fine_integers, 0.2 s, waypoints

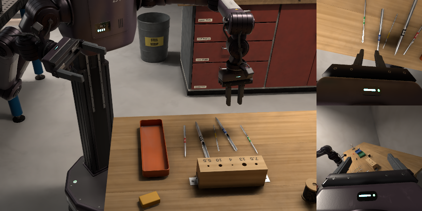R 459 -247 358, 87 49 -7, 46 -85 -25, 110. L 584 237 107, 12 -3 -99, -45 -89 -3, 32. Camera 1222 -595 761, -66 50 -55, 61 79 0
45904,-24702,35767,-19734,-2492,-17141,11000,58401,23658,10729,-30518,7208,-1876,3215

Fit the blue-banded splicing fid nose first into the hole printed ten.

45898,-24721,35780,-19716,-2505,-17151,11000,60296,20718,7751,-30410,6926,242,3215
